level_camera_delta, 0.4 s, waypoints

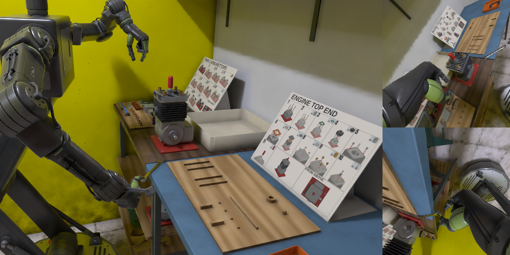R -143 547 923, 17 0 99, 1 100 0, 11, tips 15 29 124, 15 66 125, 6 43 74, -10 40 66, -21 39 59. L -211 217 1372, 0 100 0, -96 0 29, 11, tips 15 -28 124, 15 -66 125, 6 -43 74, -10 -40 66, -21 -39 59. Base. Camera 559, 2 35 94, 100 -4 0

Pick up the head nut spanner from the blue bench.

R500508500500500500501t500500500i499500500m500500500r500500500l500500500 L500500500500500500499t500500500i501500500m500500500r500500500l500500500 B500500500
